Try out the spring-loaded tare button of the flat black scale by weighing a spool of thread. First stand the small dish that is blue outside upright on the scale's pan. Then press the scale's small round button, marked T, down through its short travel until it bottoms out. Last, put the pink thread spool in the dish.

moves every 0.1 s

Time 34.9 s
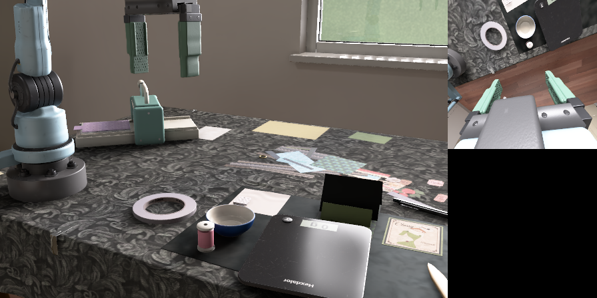C517 R477524420501600494578496438094

R500500500500500500460
R503506504500503498460
R507514511500507495460
R511525518500510492500
R512534523500511491500
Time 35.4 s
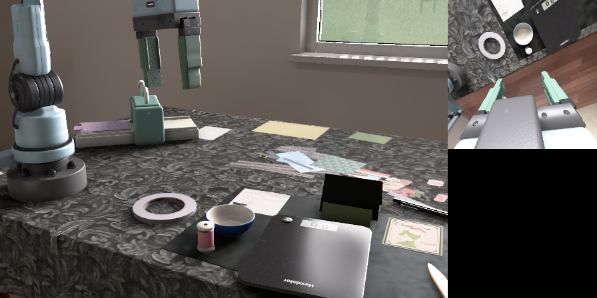C517 R480531425508600494571490430071

R513539525499510492460
R513541525499510492463
R512543524500511492500
R511543522500511491500
R512544520500511491500
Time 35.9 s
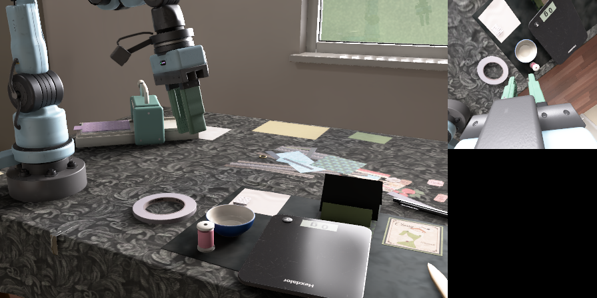C517 R486552436520597490555480419027

R512544519500511491500
R513545516500511492500
R514545513500510492500
R514542508500511492500
R512534504500511491500
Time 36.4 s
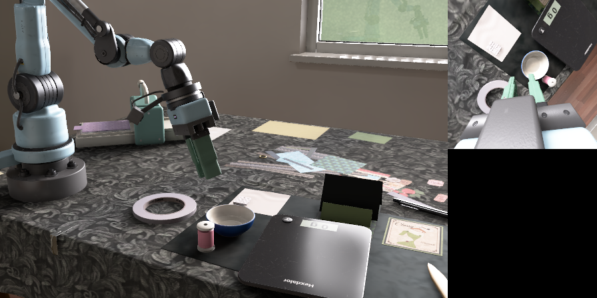C517 R493574443532593484534473410027

R508522501500509493500
R505512499500507495500
R503505499500504497500
hold
hold
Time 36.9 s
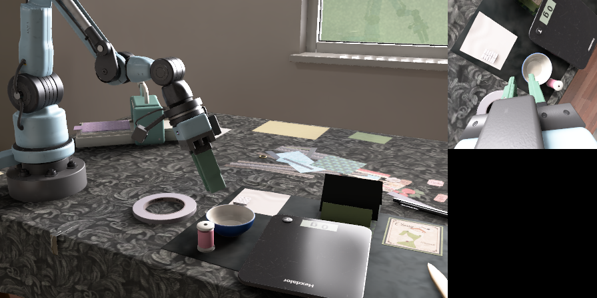C517 R495579443537591481525471408027

R500502499500500500500
R503510497
R507520495
R509523494
R508521495
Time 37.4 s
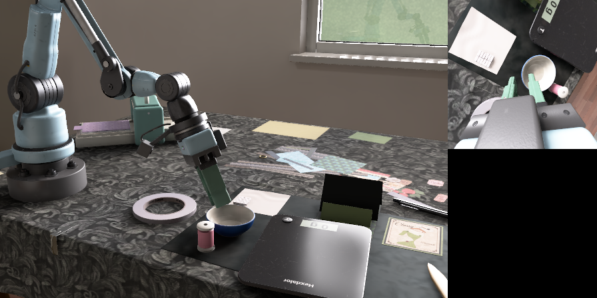C517 R498586441537591481525471408027

R506515497
R504510498
hold
hold
R500500500
R500500500500500500473
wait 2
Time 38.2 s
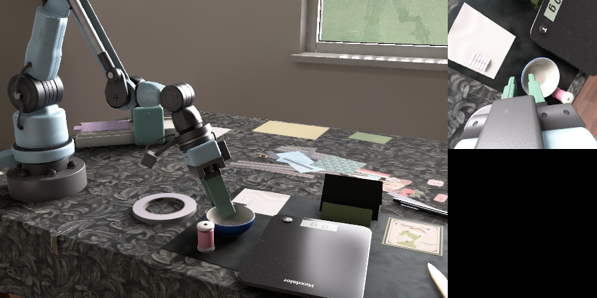C517 R499590440537591481525471408027

hold
hold
hold
hold
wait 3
R501492499
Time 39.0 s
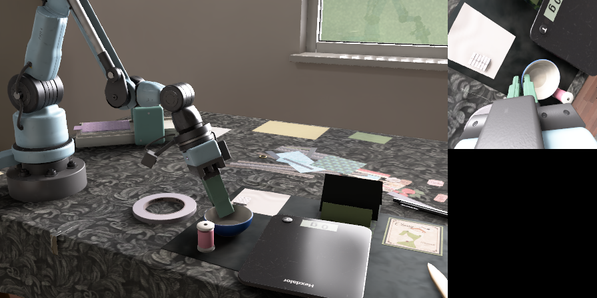C517 R499590440537591481525471408010

R504483496
R512475488500501500500
R521473480500502500500
R531477470500502499500
R538484463500502499500
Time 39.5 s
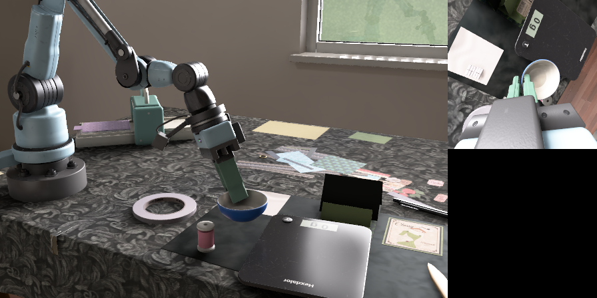C517 R507579433536591481523471407010

R542493459499503499500
R543500459499503500500
R537505464499503500500
R529508471
R519508481499502499500
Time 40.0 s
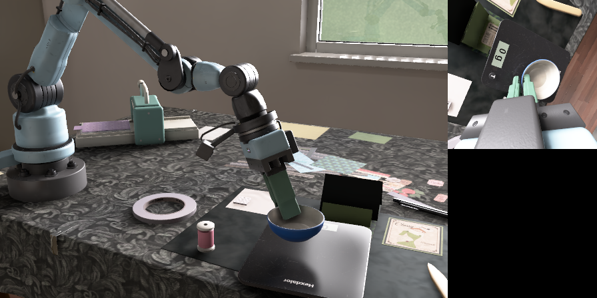C517 R526579414535591479519471406010

R511506489500502499500
R505503495
R502501499500501500500
hold
hold
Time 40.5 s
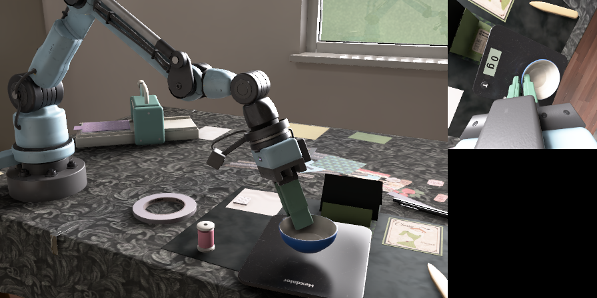C517 R529581411535591478517471406010

hold
R499507501
R499513501
R500513501
R500509500500500500517
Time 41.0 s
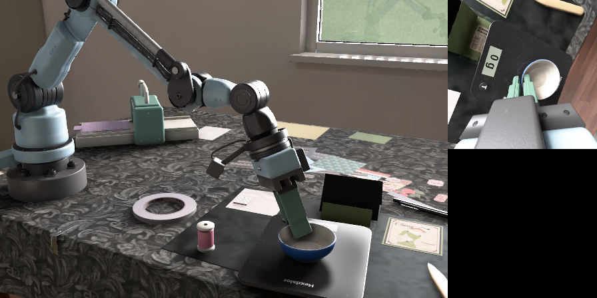C517 R528585412535591478517471406010

hold
hold
hold
hold
hold
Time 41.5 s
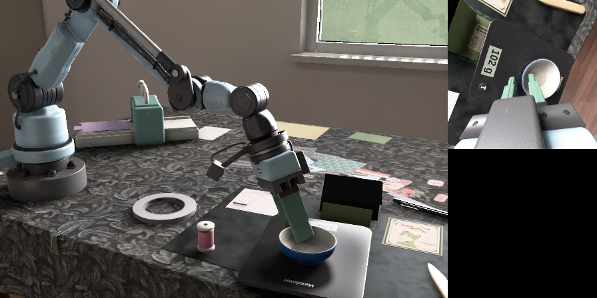C517 R528585412535591478517471406027

hold
hold
R496491503
R493481506
R493478513504503498500
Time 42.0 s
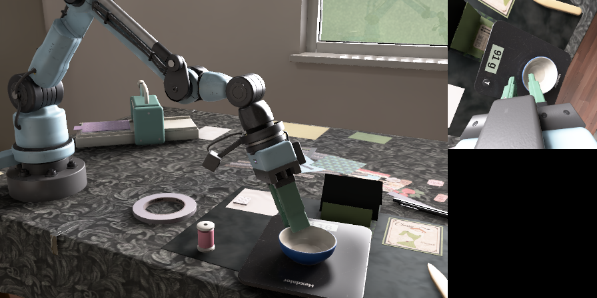C517 R527581413535591478516471406027

R496482520508506496473
R499489526511508495500
R502497529512509495500
R504505529512509495500
R505511527512508495500
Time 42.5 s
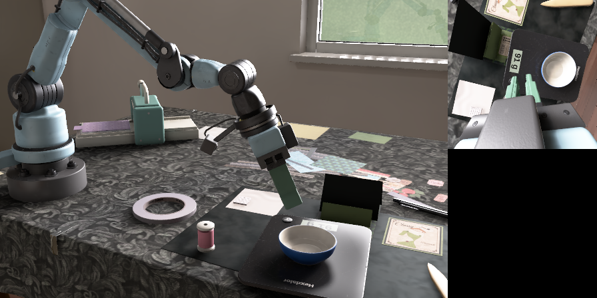C517 R527578426541591490501489401010

R505518521511508496500
R503522514509507496500
R501520507506504498500
R501515502
R501510500
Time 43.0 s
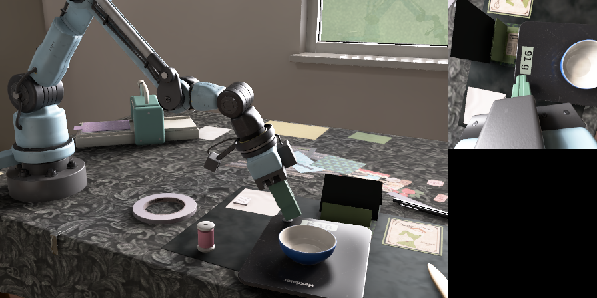C517 R528587431544590497493500400000

R500507500500500500500
R501506500
hold
hold
R498494499
R494483498500501500540
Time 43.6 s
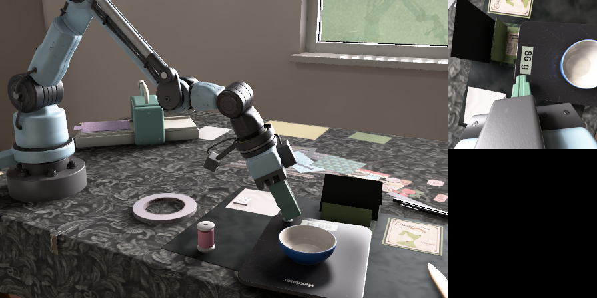C517 R528586431544590497492500400000

R483474494500506500540
R474473491500511500540
R465479488500514501540
R461486487500515501540
R458493486500515501533
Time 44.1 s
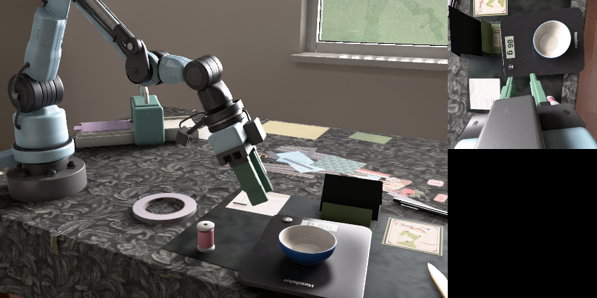C517 R513575426542590488472500404041

R457498486500515501500
R457502486500515501500
R458504486500515501500
R463505487500515501500
R470506490500515501500
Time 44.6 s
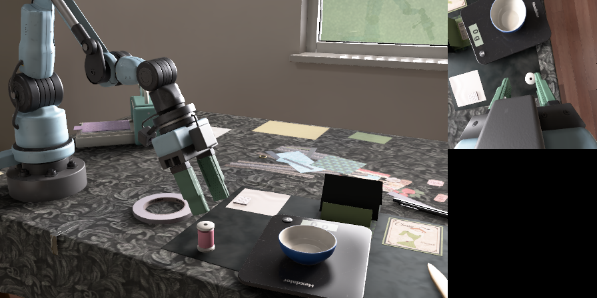C517 R492577419537590478448500414052

R481505494500512501500
R489503496500508500500
R496501498500504500500
hold
hold
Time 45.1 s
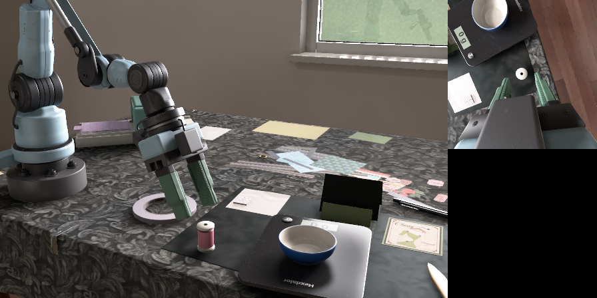C517 R488578418534590474440500420052

R504510497
R508520495
R509524493
R508521494500500500488
R505516496
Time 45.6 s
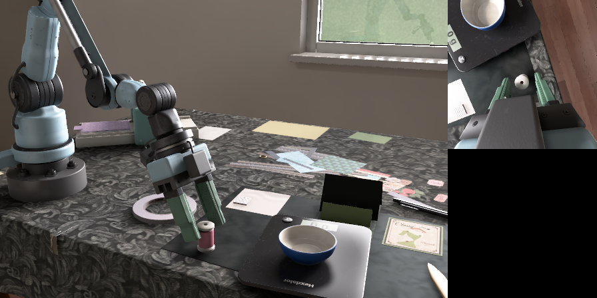C517 R492587415534590474440500420052

R504510498
R502505499
hold
hold
R500500500500500500460
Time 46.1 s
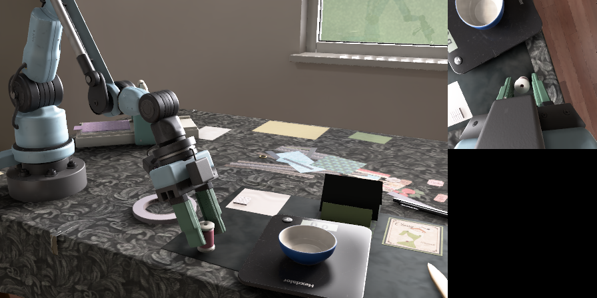C517 R492589415534590474440500420033

hold
hold
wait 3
R501490499
R504480498
R511472496
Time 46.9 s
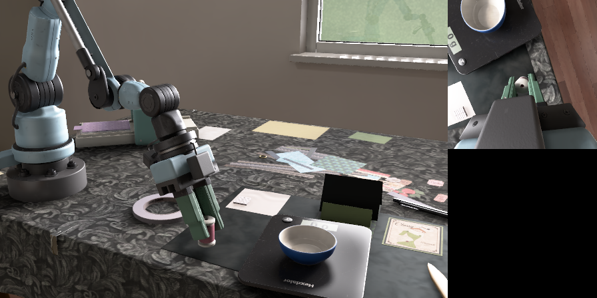C517 R493585415534590474440500420026

R519469493500499500500
R528472490500498500500
R534479488500498500500
R539486486500498499500
R540492486500498499500
